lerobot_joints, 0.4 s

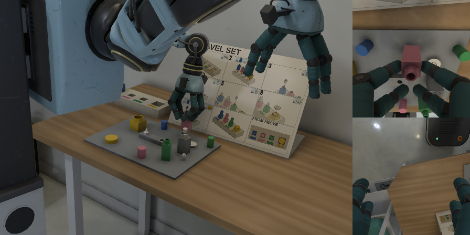R joints 50 130 -29 130 127 -94 -75, 260 -398 1137, 0 0 -100, 0 100 0, 112, tips 19 -66 131, 19 66 131, -19 66 131, -19 -66 131. L joints 78 17 -98 72 -87 80 -24, 476 48 845, -20 -4 -98, 20 -98 0, 20, tips 19 18 131, 19 -18 131, -19 -11 128, -19 10 128. Torso joints 709. Base. Camera -348 -750 1350, 64 65 -41, 73 -68 6
{"right_j1.pos": 50.1, "right_j2.pos": 129.6, "right_j3.pos": -28.7, "right_j4.pos": 130.5, "right_j5.pos": 126.6, "right_j6.pos": -93.8, "right_j7.pos": -74.5, "right_grip.pos": 100, "right_thumb_x.pos": 18.5, "right_thumb_y.pos": -65.8, "right_thumb_z.pos": 131.2, "right_index_x.pos": 18.6, "right_index_y.pos": 65.7, "right_index_z.pos": 131.2, "right_middle_x.pos": -18.6, "right_middle_y.pos": 65.7, "right_middle_z.pos": 131.2, "right_ring_x.pos": -18.6, "right_ring_y.pos": -65.7, "right_ring_z.pos": 131.2, "left_j1.pos": 78.3, "left_j2.pos": 16.9, "left_j3.pos": -97.8, "left_j4.pos": 72.1, "left_j5.pos": -86.6, "left_j6.pos": 80.3, "left_j7.pos": -23.6, "left_grip.pos": 18, "left_thumb_x.pos": 18.6, "left_thumb_y.pos": 18.2, "left_thumb_z.pos": 130.6, "left_index_x.pos": 18.6, "left_index_y.pos": -18.4, "left_index_z.pos": 131.1, "left_middle_x.pos": -18.6, "left_middle_y.pos": -11.0, "left_middle_z.pos": 128.0, "left_ring_x.pos": -18.6, "left_ring_y.pos": 10.2, "left_ring_z.pos": 128.1, "t1.pos": 708.9, "forward.pos": 0.0, "left.pos": 0.0, "turn_left.pos": 0.0}

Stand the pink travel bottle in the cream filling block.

{"right_j1.pos": 50.1, "right_j2.pos": 129.6, "right_j3.pos": -28.6, "right_j4.pos": 130.5, "right_j5.pos": 126.6, "right_j6.pos": -93.8, "right_j7.pos": -74.4, "right_grip.pos": 100, "right_thumb_x.pos": 18.5, "right_thumb_y.pos": -65.8, "right_thumb_z.pos": 131.2, "right_index_x.pos": 18.6, "right_index_y.pos": 65.7, "right_index_z.pos": 131.2, "right_middle_x.pos": -18.6, "right_middle_y.pos": 65.7, "right_middle_z.pos": 131.2, "right_ring_x.pos": -18.6, "right_ring_y.pos": -65.7, "right_ring_z.pos": 131.2, "left_j1.pos": 79.4, "left_j2.pos": 21.7, "left_j3.pos": -97.1, "left_j4.pos": 75.6, "left_j5.pos": -85.9, "left_j6.pos": 80.9, "left_j7.pos": -20.8, "left_grip.pos": 4, "left_thumb_x.pos": 18.6, "left_thumb_y.pos": 7.8, "left_thumb_z.pos": 127.3, "left_index_x.pos": 18.6, "left_index_y.pos": -1.9, "left_index_z.pos": 124.6, "left_middle_x.pos": -18.6, "left_middle_y.pos": -4.9, "left_middle_z.pos": 125.7, "left_ring_x.pos": -18.6, "left_ring_y.pos": 4.3, "left_ring_z.pos": 125.7, "t1.pos": 709.0, "forward.pos": 0.0, "left.pos": 0.0, "turn_left.pos": 0.0}
